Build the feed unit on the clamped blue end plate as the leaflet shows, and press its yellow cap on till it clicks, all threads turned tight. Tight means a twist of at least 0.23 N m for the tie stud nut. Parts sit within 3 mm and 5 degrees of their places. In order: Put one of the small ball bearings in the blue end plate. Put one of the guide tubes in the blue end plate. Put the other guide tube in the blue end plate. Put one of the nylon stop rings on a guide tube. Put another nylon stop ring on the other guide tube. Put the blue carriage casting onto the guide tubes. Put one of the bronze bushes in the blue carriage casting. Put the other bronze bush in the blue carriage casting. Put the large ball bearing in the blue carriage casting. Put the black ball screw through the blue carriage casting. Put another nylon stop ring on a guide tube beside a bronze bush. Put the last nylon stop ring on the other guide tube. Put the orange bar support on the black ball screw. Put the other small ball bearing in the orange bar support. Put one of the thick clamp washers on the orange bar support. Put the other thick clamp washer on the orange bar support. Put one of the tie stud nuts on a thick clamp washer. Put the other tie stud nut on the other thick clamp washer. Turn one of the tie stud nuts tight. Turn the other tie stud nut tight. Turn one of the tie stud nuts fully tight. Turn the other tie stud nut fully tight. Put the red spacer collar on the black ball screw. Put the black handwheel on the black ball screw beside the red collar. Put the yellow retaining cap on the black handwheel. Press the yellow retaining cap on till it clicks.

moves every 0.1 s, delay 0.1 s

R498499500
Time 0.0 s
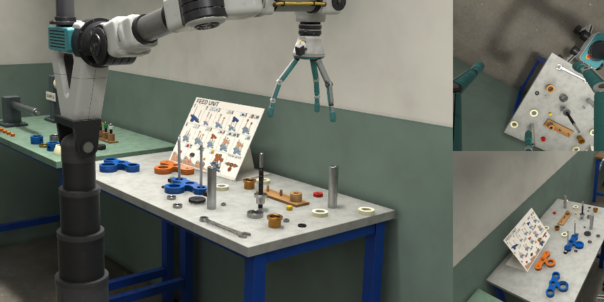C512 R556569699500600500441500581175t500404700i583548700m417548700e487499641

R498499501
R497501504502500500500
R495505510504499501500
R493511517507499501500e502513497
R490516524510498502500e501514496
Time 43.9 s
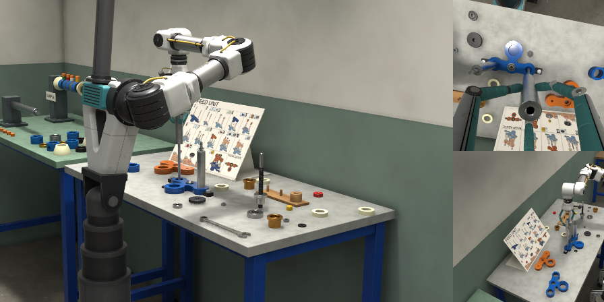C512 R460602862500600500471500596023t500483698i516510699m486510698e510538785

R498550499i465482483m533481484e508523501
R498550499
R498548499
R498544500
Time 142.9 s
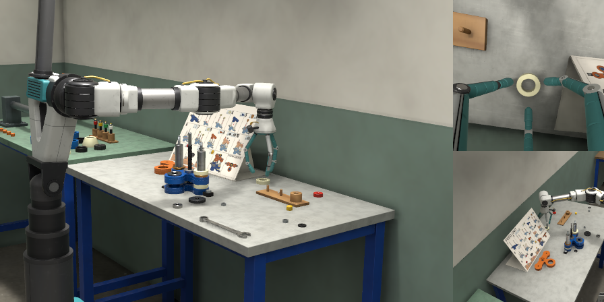C512 R538651872500600500472500596065t500462699i534519699m466519699e483572796

R498523499
R498521499
R498512500
R498505500
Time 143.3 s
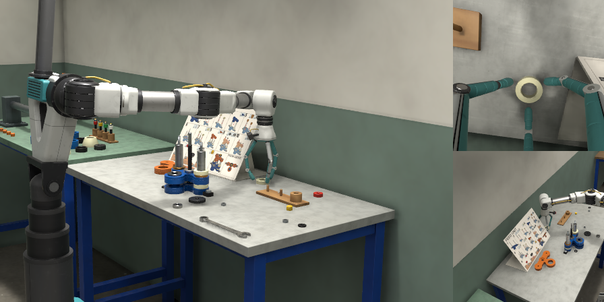C512 R538658872500600500472500596065t500462699i534519699m466519699e483576797

hold
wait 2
Rt500505500i496498500m505497500
Rt500510500i491495500m509495500
Rt500501500i498499500m502499500
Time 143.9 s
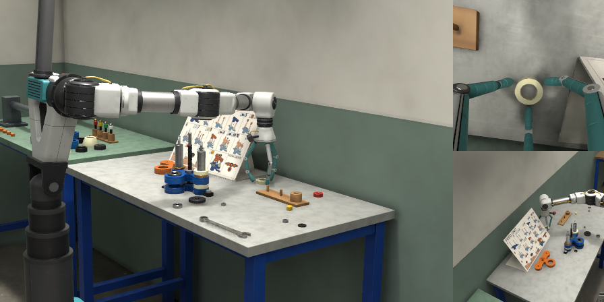C512 R538659872500600500472500596063t500463699i533519699m467519699e482577797

Rt500505500i492496499m507496499
Ri497499500m503498500
Rt500504501i497498501
Rt500501500i498499500m502499500
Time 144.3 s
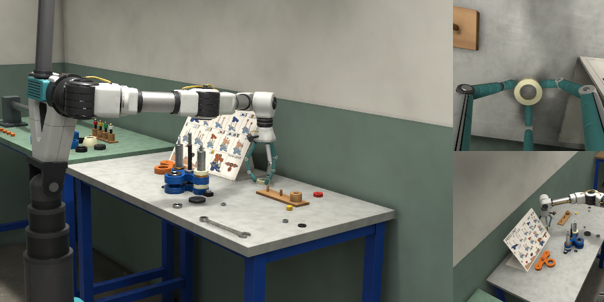C512 R538659872500600500472500596048t500469699i526515699m474515699e482577797

Rt500505499i492495498m508495498
Rt500509497i487492496m513492496
Rt500510497i487492496m514492496
R498492500
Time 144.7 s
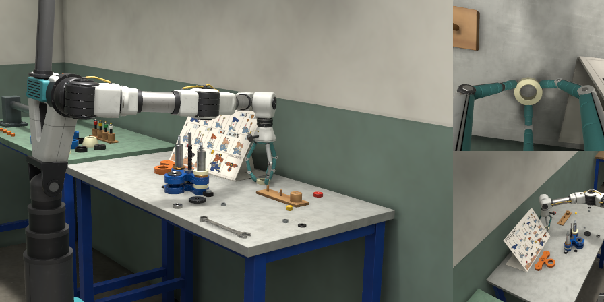C512 R538659872500600500472500596046t500470699i525515699m475515699e482577797

R498480500
R494466499e503483497
R486454498e505476488
R473450496500501500500e508474477
